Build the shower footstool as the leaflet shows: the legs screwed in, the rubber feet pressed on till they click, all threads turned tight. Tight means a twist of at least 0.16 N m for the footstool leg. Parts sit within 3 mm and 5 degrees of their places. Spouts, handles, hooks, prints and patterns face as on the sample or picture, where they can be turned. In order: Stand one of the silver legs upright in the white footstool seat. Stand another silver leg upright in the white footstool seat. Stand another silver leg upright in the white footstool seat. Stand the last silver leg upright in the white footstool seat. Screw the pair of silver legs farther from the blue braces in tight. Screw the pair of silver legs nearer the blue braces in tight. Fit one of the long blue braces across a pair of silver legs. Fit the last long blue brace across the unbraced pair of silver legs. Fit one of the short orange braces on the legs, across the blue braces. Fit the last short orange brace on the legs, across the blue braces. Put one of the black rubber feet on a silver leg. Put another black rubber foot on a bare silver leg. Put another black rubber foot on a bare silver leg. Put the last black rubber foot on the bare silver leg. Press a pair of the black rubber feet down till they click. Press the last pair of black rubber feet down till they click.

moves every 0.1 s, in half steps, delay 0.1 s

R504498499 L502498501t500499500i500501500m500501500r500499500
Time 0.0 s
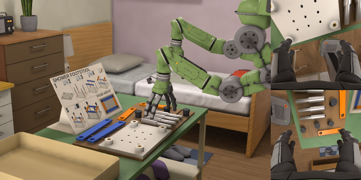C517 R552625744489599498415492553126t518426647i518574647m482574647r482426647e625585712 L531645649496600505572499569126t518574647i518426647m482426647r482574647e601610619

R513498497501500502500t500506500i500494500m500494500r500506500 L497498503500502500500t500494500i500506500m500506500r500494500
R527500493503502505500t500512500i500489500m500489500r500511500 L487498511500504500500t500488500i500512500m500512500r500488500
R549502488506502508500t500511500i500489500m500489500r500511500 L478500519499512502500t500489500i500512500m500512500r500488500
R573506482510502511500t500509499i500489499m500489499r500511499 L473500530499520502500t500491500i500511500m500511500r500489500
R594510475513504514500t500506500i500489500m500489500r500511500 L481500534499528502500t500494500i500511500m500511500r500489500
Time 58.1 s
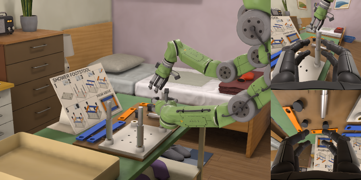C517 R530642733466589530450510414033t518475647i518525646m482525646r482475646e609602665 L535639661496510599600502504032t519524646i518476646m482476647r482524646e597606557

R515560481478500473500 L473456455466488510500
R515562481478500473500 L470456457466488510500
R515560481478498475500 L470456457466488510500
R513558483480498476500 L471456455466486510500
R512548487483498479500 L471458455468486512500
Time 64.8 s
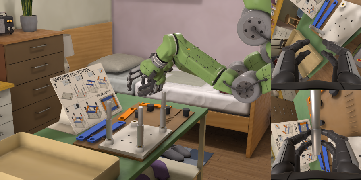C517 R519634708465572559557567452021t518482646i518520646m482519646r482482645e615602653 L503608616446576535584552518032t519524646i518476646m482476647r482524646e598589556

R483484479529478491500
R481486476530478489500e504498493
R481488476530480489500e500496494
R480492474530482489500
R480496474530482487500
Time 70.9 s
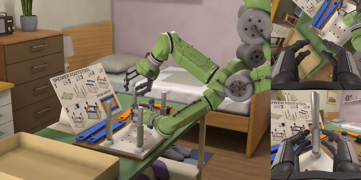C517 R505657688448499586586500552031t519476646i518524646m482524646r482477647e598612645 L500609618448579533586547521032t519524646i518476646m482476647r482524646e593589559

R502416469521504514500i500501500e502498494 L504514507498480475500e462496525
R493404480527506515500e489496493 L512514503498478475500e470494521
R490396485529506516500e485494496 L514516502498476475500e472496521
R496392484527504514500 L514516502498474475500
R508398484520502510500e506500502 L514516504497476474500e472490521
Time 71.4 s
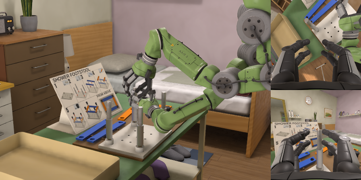C517 R505635681453477585588499548032t519476646i518525646m482525646r482475646e599611643 L501614621462589524588528538032t519524646i518476646m482476647r482524646e584588566

R527410482509500498500 L514514504497476474500
R546428481497498487500 L514514502496474476500
R561456481487496480500e549498509 L516516502494474478500e473494522
R565478482480494476500 L516516502494474478500
R557494486476492473500 L512516503494474478500
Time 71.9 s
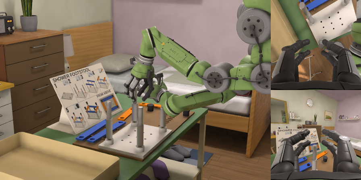C517 R515615675451480585587492549033t519476646i518525646m482525646r482475646e614609646 L505619621481597512580509559032t519524646i518476646m482476647r482524646e577585571

R548502490474492472500 L512516501491474479500
R539506494474494472500 L512516501491474481500
R535506495474494472500 L510516501490476483500
R530504498474494472500 L508512500493482486500
R527504499474494472500 L508506500496488491500
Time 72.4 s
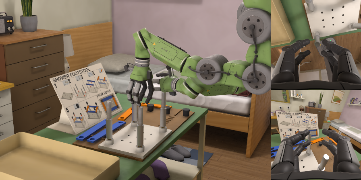C517 R525616673444511582580484557033t519476646i518525646m482525646r482475646e631604652 L508624621496600502566501575032t519524646i518476646m482476647r482524646e571579576

R523504500474496472500
R519504499474496472500
R516502500474494472500e507494498
R516502502474494472500e501502496
R514504502474492472500e494502492
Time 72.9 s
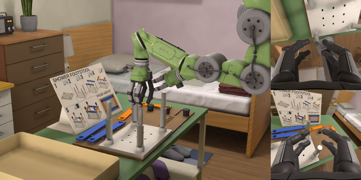C517 R531619673447547571571479567033t519476646i518525646m482525646r482475646e636599653 L509625621500600500562500578032t519524646i518476646m482476647r482524646e570578577

R510504501474492472500e488494491
R510504503474494472500
R509502505474494472500
R509504505472492472500
R509502505472492472500e465490493
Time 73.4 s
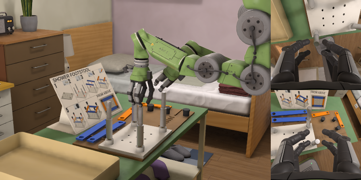C517 R534621674459574553561479576033t519476646i518525646m482525646r482475646e633597651 L509624621500600500562500578032t519524646i518476646m482476647r482524646e570578577

R507504504472492472500e458494495
R505504505474492474500e452494500
R504504507474492474500e449490503
R504504507472492474500e444492508
R505504505472492474500
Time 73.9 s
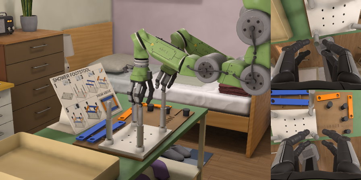C517 R535623675477593529550486585033t519476646i518525646m482525646r482475646e622595650 L509624621500600500562500578032t519524646i518476646m482476647r482524646e570578577

R505504505471492476500e448480515
R502504507473492476500
R502504507475492479500e451478520
R503504505479494484500
R501500502488496491500
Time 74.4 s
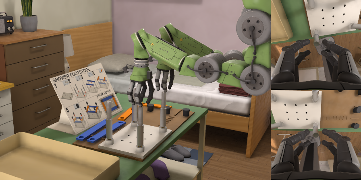C517 R536625676497600504542498591033t519476646i518525646m482525646r482475646e609589654 L509624621500600500562500578032t519524646i518476646m482476647r482524646e570578577

R502498499495498495500
hold
hold
hold
hold
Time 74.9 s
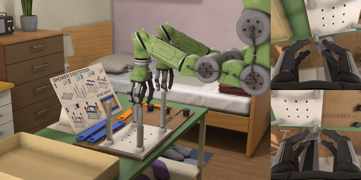C517 R537625676500600500541500591033t519476646i518525646m482525646r482475646e607587656 L509624621500600500562500578032t519524646i518476646m482476647r482524646e570578577

hold
R502506499500494500500t500504500i500496500m500496500r500504500 L500506500500494500500t500499500i500501500m500501500r500499500
R502516499500488500500t500507498i500488497m500488497r500512497 L499516502500488500500t500492498i500511497m500512496r500489497
R502534499500478500500t500501500i500499500m500498500r500501500 L499532502500478500500t500498500i500502500m500503500r500498500
R502550501500470500500t500503500i500494499m500494499r500506499 L499548502500470500500t500495499i500507498m500508498r500493498
R502564499500464500500t500513496i500482493m500482493r500518493e511522499 L499562502500464500500t500487495i500518493m500519493r500481493
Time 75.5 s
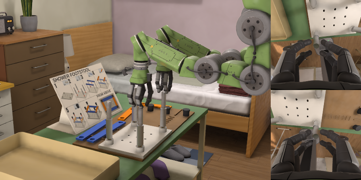C517 R537629676500600500533500595021t519481645i518518645m482518645r482482645e607589656 L508628622500600500555500583022t519519645i518482645m482483645r482518645e570579577

R502570499499462502500t500501500i500497500m500497500r500503500e513522497 L502570501499462502500t500498499i500503499m500504499r500496499e500514500
R502572499499464502500t500496501i500505502m500506502r500494502 L502570499499464502500t500504502i500494503m500493503r500506503
R502564499499466502500 L502564499501466502500m500485505
R502548499499474502500 L502550499502474501500m500491503r500508503
R502530499500482500500t500499501i500503501 L502532499500482500500
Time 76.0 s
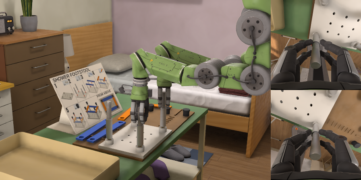C517 R537647676501600500500500600020t519481646i518517646m482517646r482482646e610596655 L508646622500600499525501597021t519519646i518482646m482483646r482517646e570584577

R502514499500480500500 L502516499500480500500
R502504499501474502500 L502504499500474500500
R502500499499470502500e504498499 L502498499501470502500e501516498
R502498499500470500500 L502496499501470502500
R502498499500470500500e498488501 L502498499500470500500
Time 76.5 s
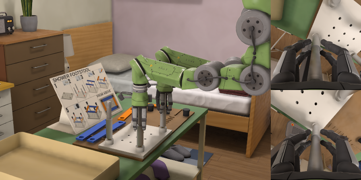C517 R537652676500600500478500597024t519480647i518520647m482520646r482480646e610597655 L508651622500600500503500600025t519520647i518480647m482480647r482520647e570586577

R500496500500470500500 L500498500500470500500
R501500498500472500500 L501500498500472500500
R502500499502480501500 L503502497500482500500
R502498499
hold
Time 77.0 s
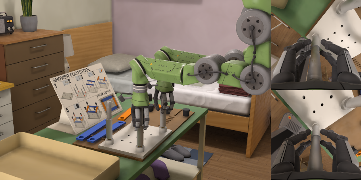C517 R536652676501600500454500589024t519480647i518520647m482520646r482480646e611588655 L508651622500600500478500598025t519520647i518480647m482480647r482520647e570578577

hold
L501498498
hold
hold
R503498497 L502496501
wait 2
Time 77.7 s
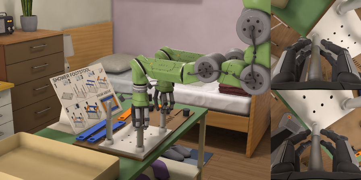C517 R537652676500600500454500589024t519480647i518520647m482520646r482480646e611588654 L508651622500600500478500598025t519520647i518480647m482480647r482520647e570578577

hold
R502498501t500505500i500495500m500496500r500504500 L501500496t500495500i500505500m500505500r500495500
R502498501499502502500m500495500 Lm500506500
Rt500505500i500495500r500505500 L503498497500498500500t500495500i500506500r500494500
R502498499t500505500i500495500m500495500r500505500 L502498499t500495500i500506500m500506500r500494500
Rt500505500i500495500m500495500r500504500 Lt500495500i500506500m500506500r500494500
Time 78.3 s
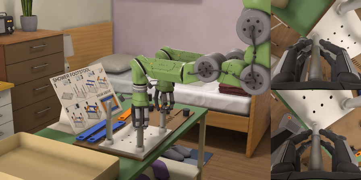C517 R537651676500600500454500589015t519484647i518516647m482516646r482483646e611588654 L508651622500600500478500597015t519516647i518484647m482484647r482515647e570577577

Rt500505500i500495500m500495500r500505500 Lt500495500i500506500m500506500r500494500
Ri500497500m500495500r500505500e496486501 Lt500495500i500506500m500501500r500499500e500486500
Rt500500499i500500499m500495500r500505500 Lt500495500i500506500m500500499r500500499
Ri500500499m500495500r500505500 Lt500495500i500505500
R504498499500502500500m500495500r500505500 L501500498500504500500t500497498i500505497m500509497r500492497
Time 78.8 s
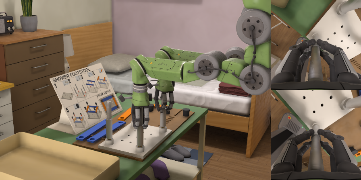C517 R537651676500600500454500589007t519489647i518512647m482511647r482489647e611586654 L508651622500600500477500597002t519509647i518491647m482487648r482512648e570576577

R504498501498514499500m500495500r500505500e498512501 L502500499500516500500t500493496i500513493m500517494r500483494e498498501
R504498501498534499500t500505498i500491497m500492496r500507497 L502500499500534500500t500491495i500516491m500520492r500480492
R502498501501568498500t500511496i500485494m500487493r500513493 L501498498500568500500t500489495i500518491m500520491r500479491
R502498501501596498500t500513495i500483493m500484491r500516491 L500498500502598501500t500488493i500520489m500521489r500478489
R502498501501610498500t499513494i500483491m500482490r500517490 L500498500502612501500t499486493i500522488m500522489r500477488
